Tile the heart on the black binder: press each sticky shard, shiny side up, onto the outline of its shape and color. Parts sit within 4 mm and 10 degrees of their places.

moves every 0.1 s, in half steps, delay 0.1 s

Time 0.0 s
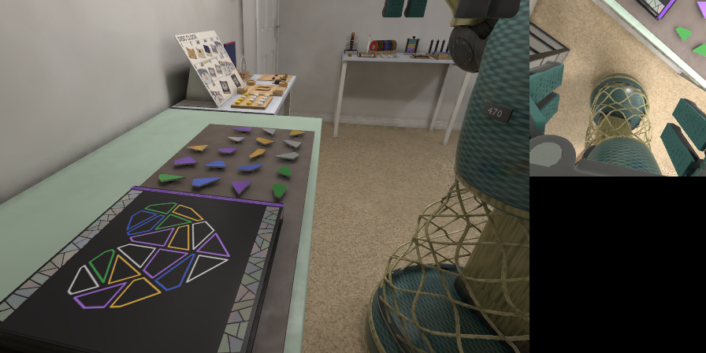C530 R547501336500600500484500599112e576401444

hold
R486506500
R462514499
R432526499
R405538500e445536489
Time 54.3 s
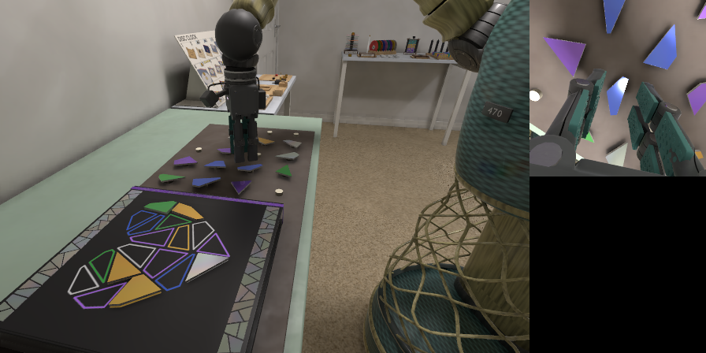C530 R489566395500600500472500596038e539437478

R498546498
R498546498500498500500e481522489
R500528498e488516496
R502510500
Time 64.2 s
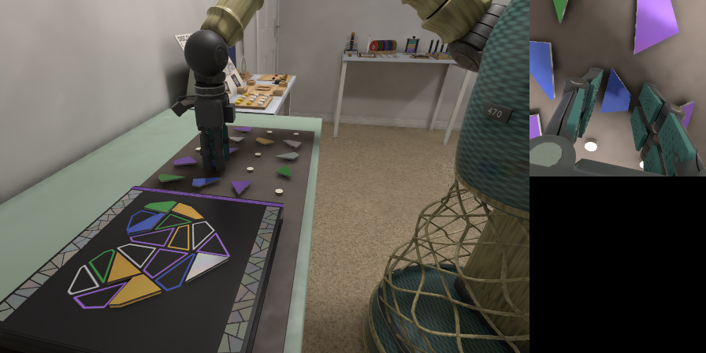C530 R472575402500600500507500600045e534444474

R502500500500500500482
hold
hold
hold
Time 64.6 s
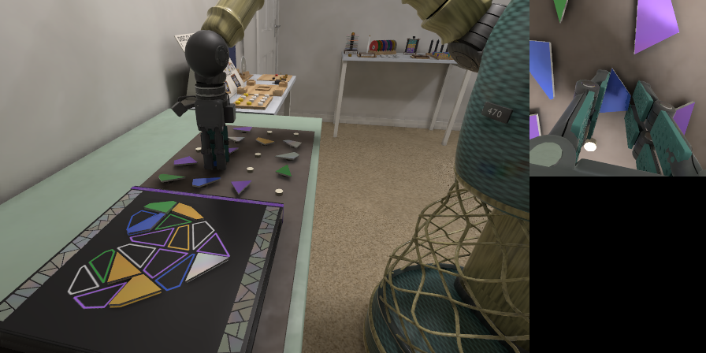C530 R473575402500600500506500600030e534444474

R500494500
R500466500500500500496
R500442498
R500452498
hold
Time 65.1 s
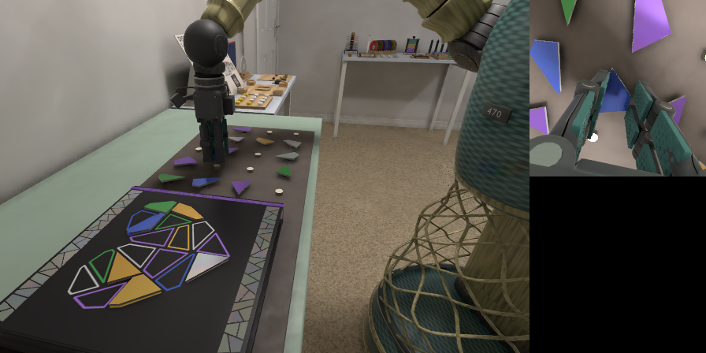C530 R472571402500600500506500600030e536441475

hold
hold
R493484475500488500500e493508495
R481470443500476500500e484514480
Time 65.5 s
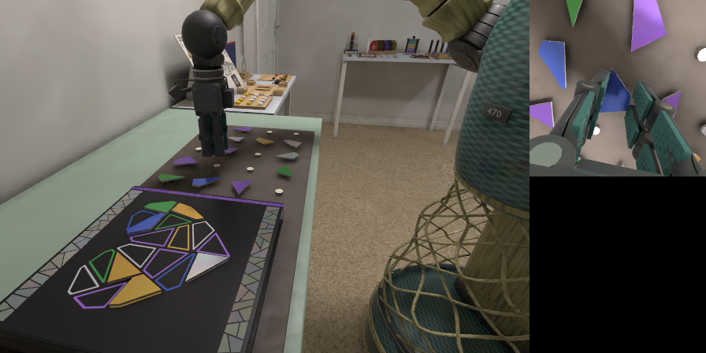C530 R472567402500600500506500600030e537440476

R469474411500462500500e472524452
R460486388500450500500e463538431
R458488377500446502500e460546420
R458488377500446502500e463548416
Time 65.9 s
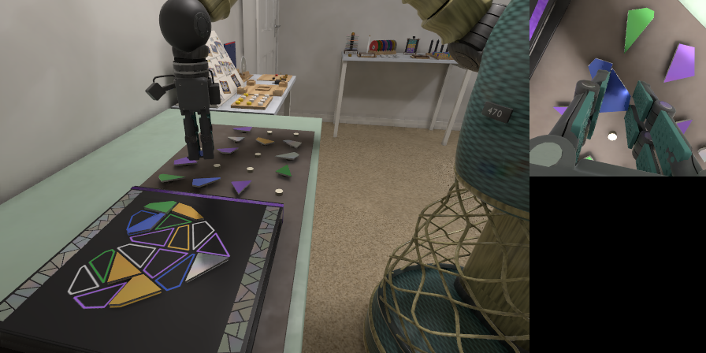C530 R466561384501600500479500598030e531445466

R457492379498446502500e465552413
R457498379498446502500e467558409
R460504388498450502500e471560412
R465506401500456502500e480556421
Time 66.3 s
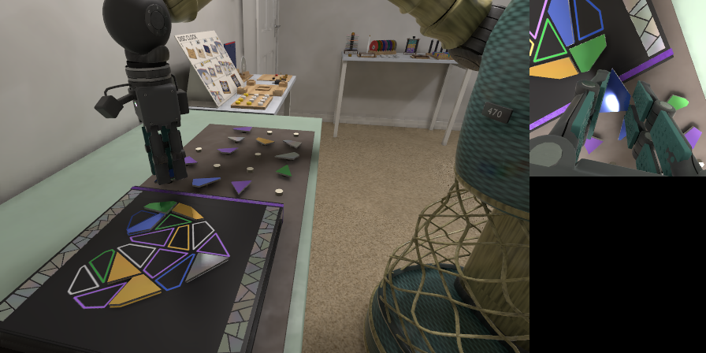C530 R457560358501600500442500581030e523457447

R475508428500468502500e486544438
R484512456498480502500e493528459
R491510479498490502500e496516481
R497510496
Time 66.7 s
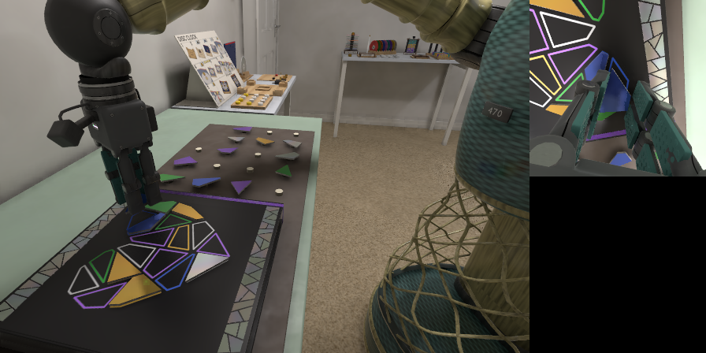C530 R451562341501600500423500564030e520467433

R500506500
R502504500
hold
hold
